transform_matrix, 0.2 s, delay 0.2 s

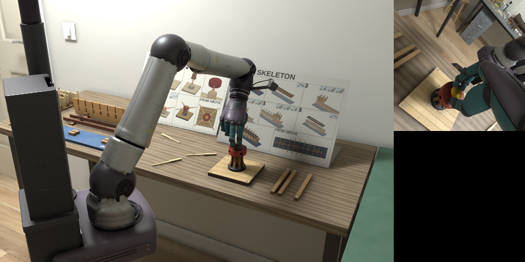R 486 102 905, 0 -1 -100, -70 -72 1, 19, tips 15 29 124, 24 63 126, 6 63 125, -10 43 56, -22 42 51. Base. Camera -116 -873 1439, 39 83 -40, 90 -43 -1
matrix: 0.718 -0.696 -0.003 0.486 -0.696 -0.718 -0.008 0.102 0.003 0.008 -1.000 0.905; gripper: 0.019; thumb: 0.015 0.029 0.124; index: 0.024 0.063 0.126; middle: 0.006 0.063 0.125; ring: -0.010 0.043 0.056; little: -0.022 0.042 0.051
base: 0.000 0.000 0.000

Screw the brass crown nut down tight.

matrix: 0.721 -0.692 -0.002 0.486 -0.692 -0.721 -0.005 0.102 0.002 0.005 -1.000 0.905; gripper: 0.004; thumb: 0.015 0.034 0.123; index: 0.024 0.059 0.125; middle: 0.006 0.062 0.124; little: -0.022 0.042 0.050
